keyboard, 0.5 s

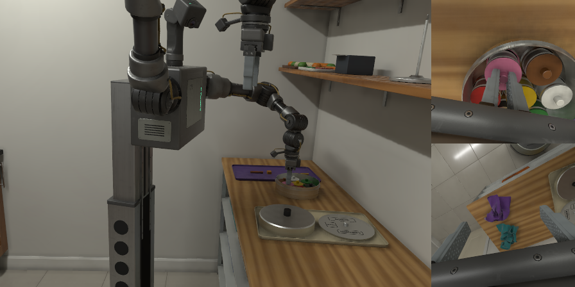R 88 57 846, 0 100 0, 21 0 98, 110. L 374 559 1560, -1 100 0, 19 0 98, 13. Base. Camera 624, 1 24 97, 100 -5 0

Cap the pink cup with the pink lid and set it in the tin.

L> f8 x13
